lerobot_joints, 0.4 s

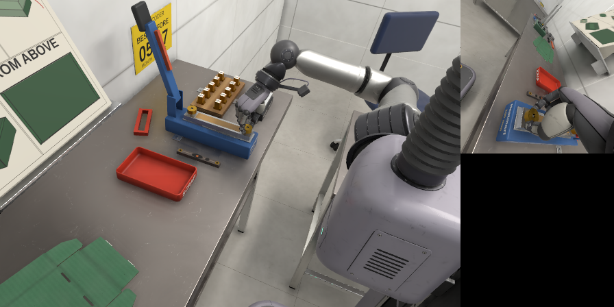R joints 139 108 47 121 -74 -74 -45, 359 -282 79, 0 0 -100, 48 88 0, 9, tips 9 24 104, 14 54 105, 6 38 53, -8 36 47. Torso joints 695. Base. Camera 187 395 645, 21 -69 -69, -92 -38 10
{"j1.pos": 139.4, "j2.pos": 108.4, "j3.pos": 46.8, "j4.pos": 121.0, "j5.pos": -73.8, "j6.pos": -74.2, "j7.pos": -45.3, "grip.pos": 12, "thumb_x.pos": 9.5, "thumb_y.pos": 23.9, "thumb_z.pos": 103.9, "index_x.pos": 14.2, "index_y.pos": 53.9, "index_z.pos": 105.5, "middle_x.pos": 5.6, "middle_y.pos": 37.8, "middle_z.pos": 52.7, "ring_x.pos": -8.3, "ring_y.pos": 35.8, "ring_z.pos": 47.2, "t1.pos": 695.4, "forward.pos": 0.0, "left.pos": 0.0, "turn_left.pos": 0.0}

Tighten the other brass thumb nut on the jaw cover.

{"j1.pos": 139.4, "j2.pos": 108.3, "j3.pos": 46.9, "j4.pos": 120.9, "j5.pos": -73.8, "j6.pos": -74.2, "j7.pos": -45.4, "grip.pos": 17, "thumb_x.pos": 9.6, "thumb_y.pos": 20.7, "thumb_z.pos": 104.1, "index_x.pos": 14.6, "index_y.pos": 57.0, "index_z.pos": 105.7, "middle_x.pos": 5.7, "middle_y.pos": 37.9, "middle_z.pos": 52.6, "ring_x.pos": -8.3, "ring_y.pos": 35.9, "ring_z.pos": 47.3, "t1.pos": 695.4, "forward.pos": 0.0, "left.pos": -0.1, "turn_left.pos": 0.0}
